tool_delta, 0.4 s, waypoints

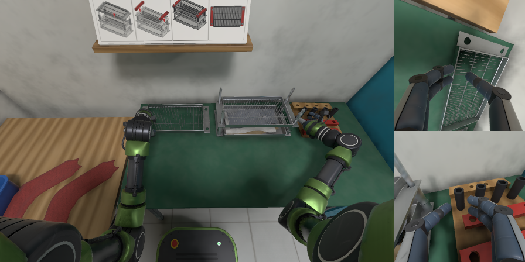R 525 650 545, 16 38 91, 98 0 -18, 30, tips 0 -24 146, 12 23 147, -12 23 146. L -215 655 480, -5 93 37, -15 -38 91, 22, tips 0 20 146, 12 -18 147, -12 -19 146. Base. Head 0 55. Camera 1509, 0 82 57, 100 0 0

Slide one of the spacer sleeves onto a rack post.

R504501537500500500501t500500500i500500500m500500500 L500500500500500500501t500500500i500500500m500500500 B500500500
